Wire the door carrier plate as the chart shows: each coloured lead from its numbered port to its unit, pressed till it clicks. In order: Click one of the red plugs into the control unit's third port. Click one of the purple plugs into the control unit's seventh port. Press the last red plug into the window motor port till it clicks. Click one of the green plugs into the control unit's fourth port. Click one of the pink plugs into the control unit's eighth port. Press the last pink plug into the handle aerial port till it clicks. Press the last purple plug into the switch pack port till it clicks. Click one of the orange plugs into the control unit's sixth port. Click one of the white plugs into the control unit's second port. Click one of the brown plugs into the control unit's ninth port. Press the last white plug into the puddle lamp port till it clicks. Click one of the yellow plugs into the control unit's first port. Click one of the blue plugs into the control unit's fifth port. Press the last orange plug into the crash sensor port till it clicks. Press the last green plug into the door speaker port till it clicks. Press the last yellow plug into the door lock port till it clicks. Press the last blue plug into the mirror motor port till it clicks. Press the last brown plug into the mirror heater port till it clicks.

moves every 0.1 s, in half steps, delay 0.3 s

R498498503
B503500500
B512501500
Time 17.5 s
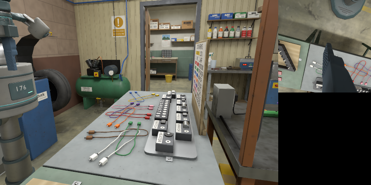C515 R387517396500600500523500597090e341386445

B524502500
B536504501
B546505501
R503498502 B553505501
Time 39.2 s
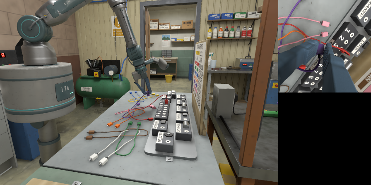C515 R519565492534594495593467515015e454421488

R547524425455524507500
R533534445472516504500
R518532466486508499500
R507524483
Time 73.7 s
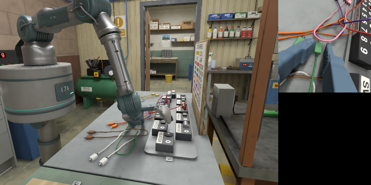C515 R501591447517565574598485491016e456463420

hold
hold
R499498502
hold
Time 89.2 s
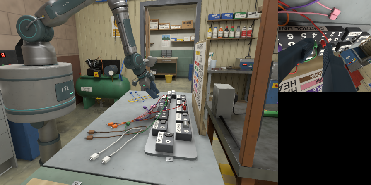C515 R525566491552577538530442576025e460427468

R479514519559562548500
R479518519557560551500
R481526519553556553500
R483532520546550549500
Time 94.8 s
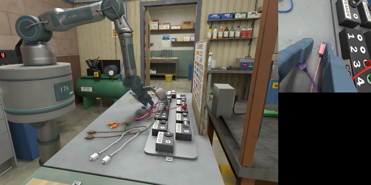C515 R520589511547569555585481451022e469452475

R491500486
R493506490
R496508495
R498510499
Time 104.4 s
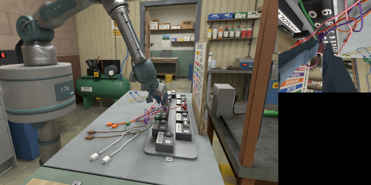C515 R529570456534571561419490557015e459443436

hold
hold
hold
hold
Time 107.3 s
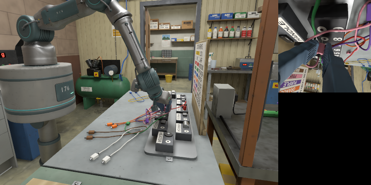C515 R530577455535573559418494557015e461449436

R498506503
R498512503
R498518503
R498522503
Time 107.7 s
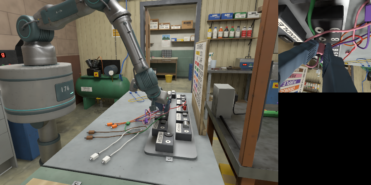C515 R530577455535573559418494556015e461450436

R498524503
R498528506
R498522506
R498520506
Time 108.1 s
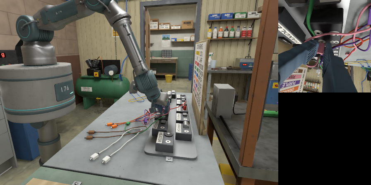C515 R529579455536572560417494556015e462452435

R499508504
R500498503
R500496503
hold
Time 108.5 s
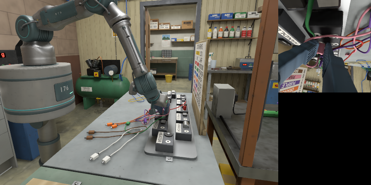C515 R529580455536571560417494556015e462453435

R500496503
hold
R499496502
hold
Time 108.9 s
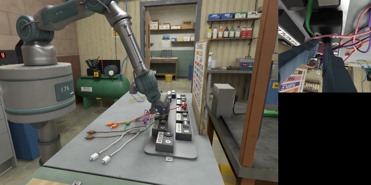C515 R529580455535573559418493556015e462452435

hold
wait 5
R497498500500500500510
R497498500500500500506
hold
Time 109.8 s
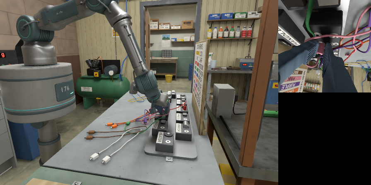C515 R529580455535573559418493556015e462452435

R499498502
hold
R497494500
R495488496
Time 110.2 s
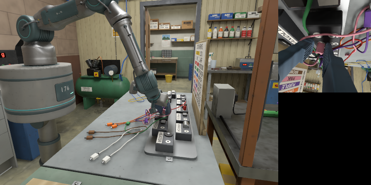C515 R529580455535573559418493556021e462452435

R489472487501502498500
R482456477502504501500
R478436479506512509500
R479420492514524518503
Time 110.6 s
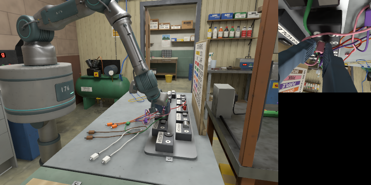C515 R529578454535572559418493557021e461449434

R481412516522540528500
R486416539529554538500
R490432555535562548500
R492454559538566553500
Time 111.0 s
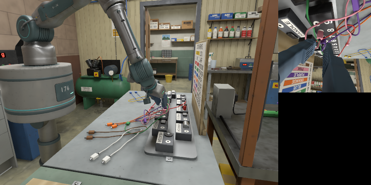C515 R524563452537571559431478569021e455435434

R492474559540566554500
R489488559540566554500
R489498559540566554500
R489502559540564557503
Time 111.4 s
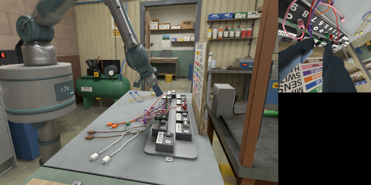C515 R523552463539570560483441579024e453425441

R489506559540564557500
R489510559539564555500
R489520559538564557500
R488534558538562560500
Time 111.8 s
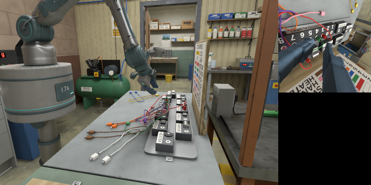C515 R521553476540568561545427552025e454424448

R489556556535562560500
R490578555534560559500
R492586551528550550500
R497584542519538539500
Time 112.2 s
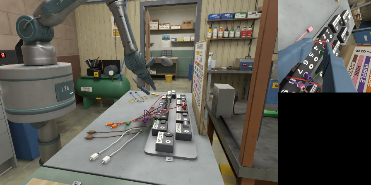C515 R519561488538569562586450502027e459429455

R499564532512524524500
R500542520505512511500
R500520507
hold
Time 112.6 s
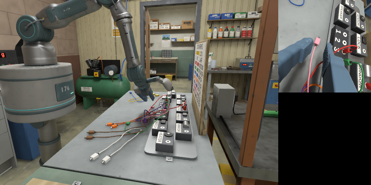C515 R519578497535569563593480470027e466443461

hold
hold
hold
hold
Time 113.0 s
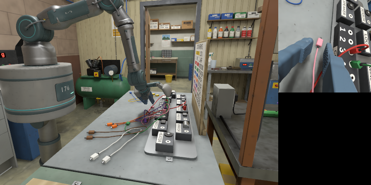C515 R519581498536570562593481468027e467446462

R498498499
hold
R497498498
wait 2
R502506511502502501500
R504516522503504500500
R505522531501506498500
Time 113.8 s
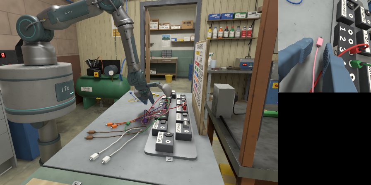C515 R519581498536570562593481468027e467446462

R506522529501506498500
R506522522500504500500
R507518510
R505512504
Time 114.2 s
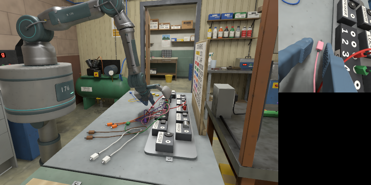C515 R521586504538569562592481465027e468451466

R502508501
R500506500
R500510503
R502512504
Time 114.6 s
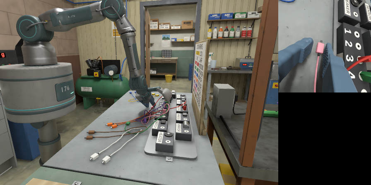C515 R522589505538569561591481464027e469454467

R501514506
hold
R496504505
hold
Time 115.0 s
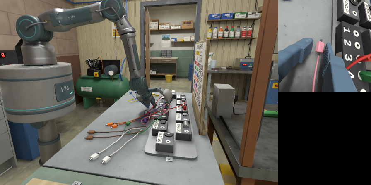C515 R523590505538569561591481464027e470456468

hold
hold
R495498506
R493496512
R493498512
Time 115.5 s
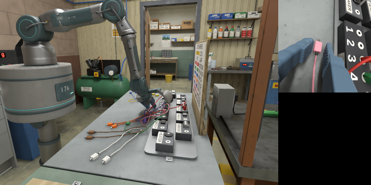C515 R523591505538569561592481464026e470456468

hold
R499500502
R500500500501502498473
hold
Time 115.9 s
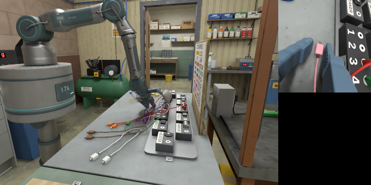C515 R522591507538569561592481464026e470456469

hold
hold
hold
hold
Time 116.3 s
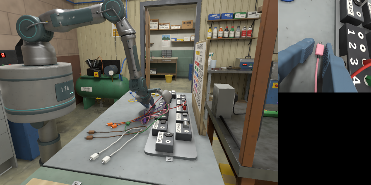C515 R522591507539569561591481464016e470456469

R497496498500500500510
R497496498500500500506
hold
R497498500
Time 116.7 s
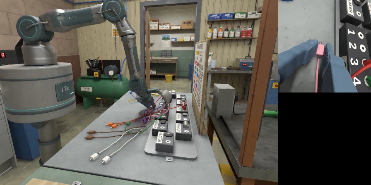C515 R522591507539569561591481464016e470456469

hold
hold
R498496499
R497494498
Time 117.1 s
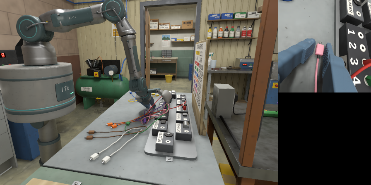C515 R522591507539569561591481464022e470456469

R498494496
R498498496
R497500498
hold
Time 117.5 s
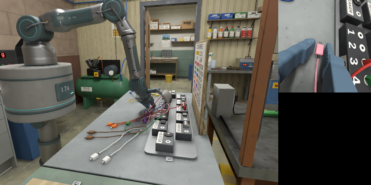C515 R522591507539569561591481464022e470456469

hold
R498496499500500500478
hold
hold
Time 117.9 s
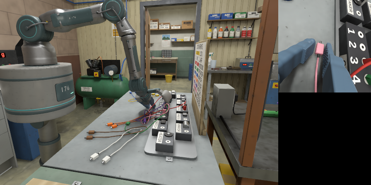C515 R522591507539569561591481464022e470456469

hold
hold
hold
hold
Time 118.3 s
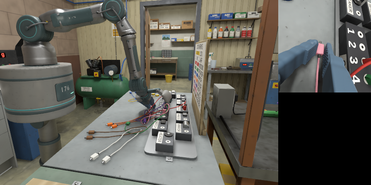C515 R522591507539569561591481464016e470456468

hold
hold
R495486496
R493472492498498499500
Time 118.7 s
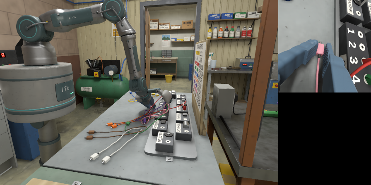C515 R522591507539569561591481464016e470456469

R485456477495492496500
R476446458491484491500
R464444434486476485500
R457446417481468479500
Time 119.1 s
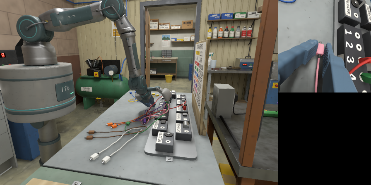C515 R521586505538570561592479466016e468451467

R460448409477460474500
R473450408475454467500
R498448414469446458500
R528446421465438450500
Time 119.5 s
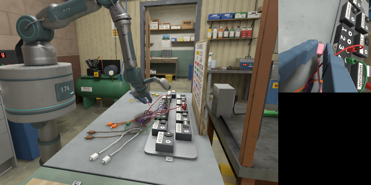C515 R513575489536572559592462490016e463438456

R553444427460432443500
R569444432456428441500
R574450433452426440500
R577460432451426442500
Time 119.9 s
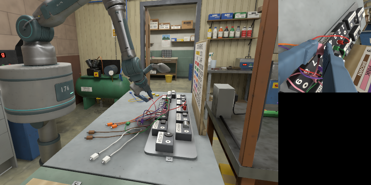C515 R518564471537574556566437540016e457430446

R580484427451426445500
R583510424449426448500
R581534426450430453500
R575548431455440460500
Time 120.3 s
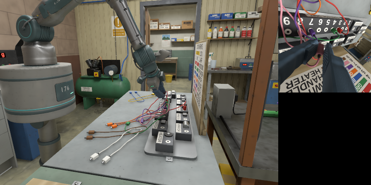C515 R534557456539577550503444583016e456431443

R557554445465456470500
R539552459475470480500
R519540477485486489500
R505526489
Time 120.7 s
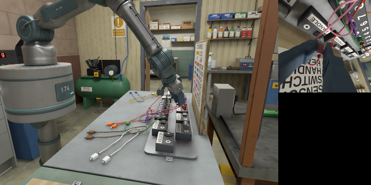C515 R550566442541581543452478585016e461447438

R500512497
hold
hold
hold
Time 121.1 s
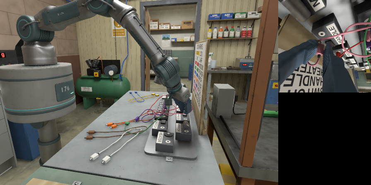C515 R553573438542581541446486583016e463454437

hold
hold
R498496503
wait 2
R498498503
hold
R498498503500498497500
R496506502
R494514501
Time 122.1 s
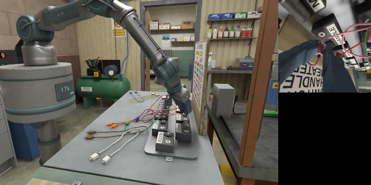C515 R553573439542581541446486583016e463454437

R494518501
R496518502
R496516502
R499514502
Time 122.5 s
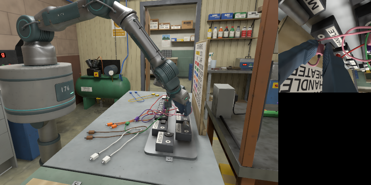C515 R553576439542581541445487583016e463456437

R499516502498500499500
R498522503
R496526505
R496530505
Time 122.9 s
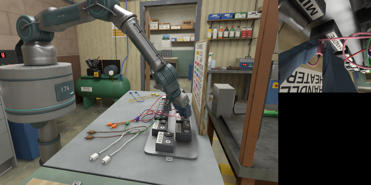C515 R553579439543581541445487583016e464459436

R495530506
R494524508
R494512508
R494502505
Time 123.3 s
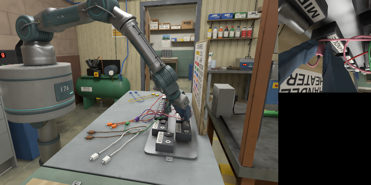C515 R554580438544580540445489583016e464460436

R494498505
hold
hold
R494492505
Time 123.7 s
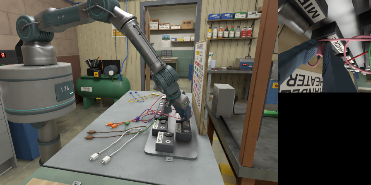C515 R554580438543581540445488583016e464459436

R494484505
R494470505
R494462505
R498468503
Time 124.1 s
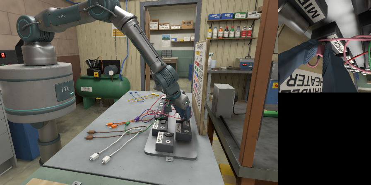C515 R553579438543581540446488583016e464458436

R499478502
R499488502
hold
hold
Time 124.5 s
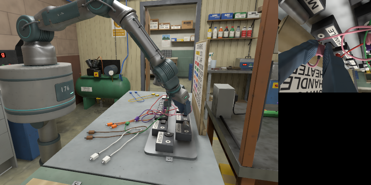C515 R553573439542581540445487583016e463453437

hold
R499508502502502484500
R498520499503502472500
R495524496501504478500
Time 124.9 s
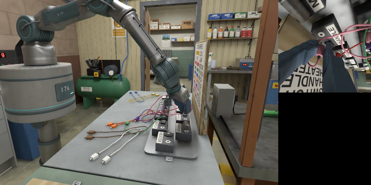C515 R553573439542581540445487583016e463453437

R497518498500502490500
R497518500
R496518502
R498516503
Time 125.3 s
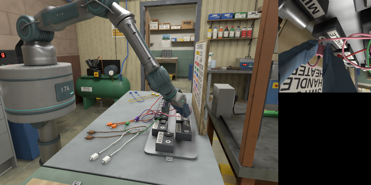C515 R553577438554574540445494584016e463456435

R498516503
R498516503
hold
hold
